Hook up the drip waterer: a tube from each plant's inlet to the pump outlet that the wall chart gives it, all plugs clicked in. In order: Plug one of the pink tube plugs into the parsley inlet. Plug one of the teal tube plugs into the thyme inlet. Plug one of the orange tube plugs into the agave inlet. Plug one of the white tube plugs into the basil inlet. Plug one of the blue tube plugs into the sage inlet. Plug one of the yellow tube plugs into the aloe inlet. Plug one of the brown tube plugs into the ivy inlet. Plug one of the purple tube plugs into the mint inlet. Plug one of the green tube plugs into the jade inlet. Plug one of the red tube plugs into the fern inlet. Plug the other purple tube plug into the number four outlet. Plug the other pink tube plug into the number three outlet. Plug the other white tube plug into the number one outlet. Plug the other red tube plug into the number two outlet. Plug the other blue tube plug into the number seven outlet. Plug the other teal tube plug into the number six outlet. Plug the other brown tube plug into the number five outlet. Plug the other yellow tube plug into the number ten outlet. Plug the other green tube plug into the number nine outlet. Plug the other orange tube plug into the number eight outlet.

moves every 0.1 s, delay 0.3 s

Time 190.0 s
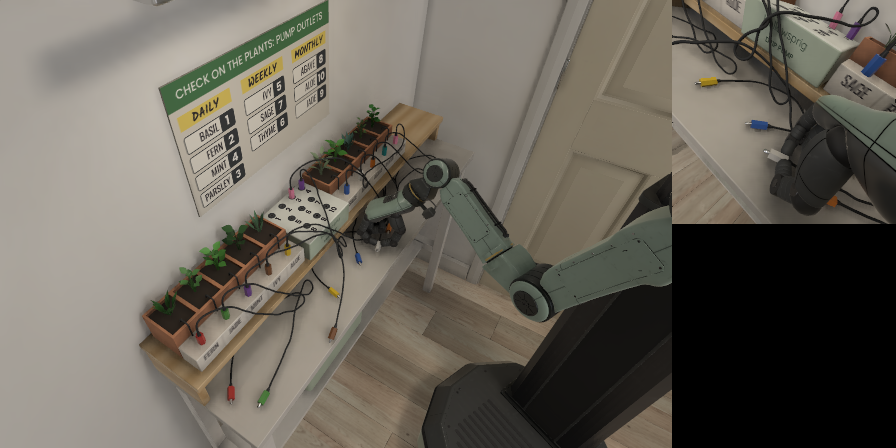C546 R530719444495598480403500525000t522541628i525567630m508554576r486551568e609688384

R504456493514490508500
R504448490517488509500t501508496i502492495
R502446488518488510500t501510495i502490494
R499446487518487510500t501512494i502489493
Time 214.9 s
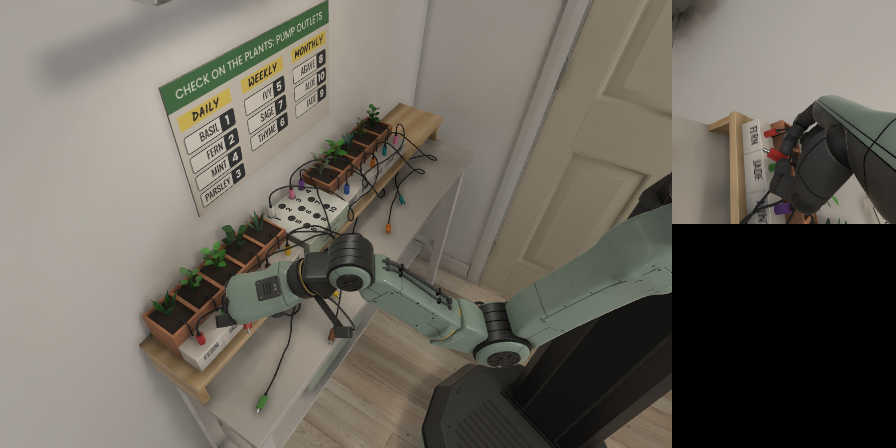C546 R460673363461584537411475461000t523542629i526567631m508553577r486551569e577680354

R507476550517493509500t502516492
R508478551516492509500t503517491i504483489m500501499
R509482553516492509500t502513494i503486492m500501499r500501499
R510485553516493509500
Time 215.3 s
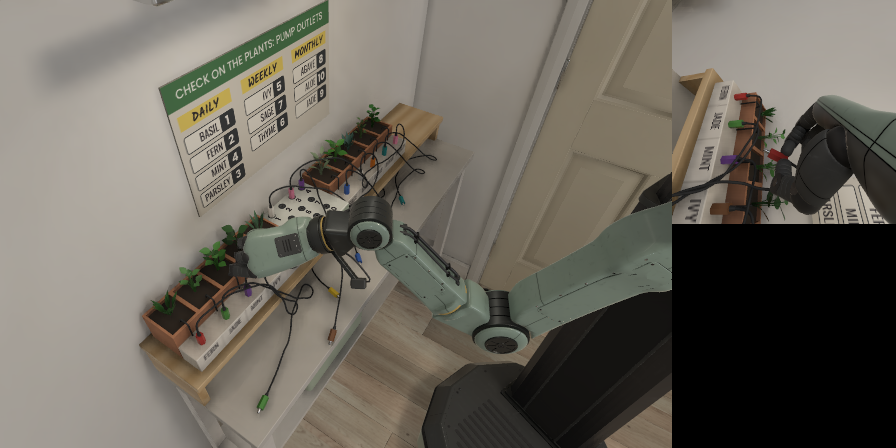C546 R462660384444566550421476444000t522542629i524567631m508553577r486551568e580682362

R511489553515493508500t502515492i503485490
R512494553514493507500t501511495i502488493m500500499r500500499
R512500552513494507500t501508496i501491494
R512510549513494507500
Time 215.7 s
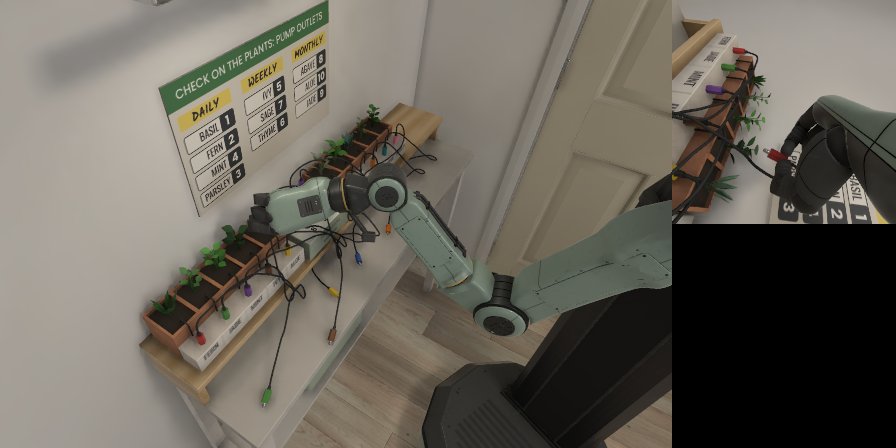C546 R465651408430544556431481430000t523542629i525567632m508554576r486552567e584682372

R512521545513494507500m500500501
R511532536511495507500r500500501
R508537526510496506500
R505532515507497504500t501510496i502490494
